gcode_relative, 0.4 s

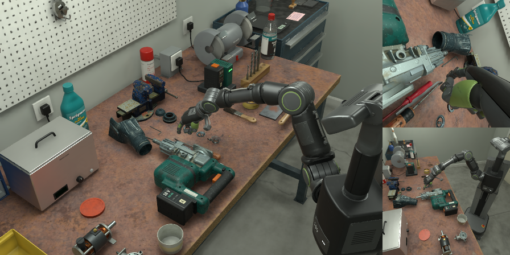R 415 -544 96, -22 -21 -95, 86 -51 -9, 0, tips 33 71 87, 30 104 107, 6 46 63, -12 43 58, -26 42 54. Camera 602 737 1095, -11 -79 -60, -99 15 -2

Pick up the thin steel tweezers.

G91 G1 X9.0 Y-18.8 Z-28.3 A12.7 B-5.4 C2.4 S0.0
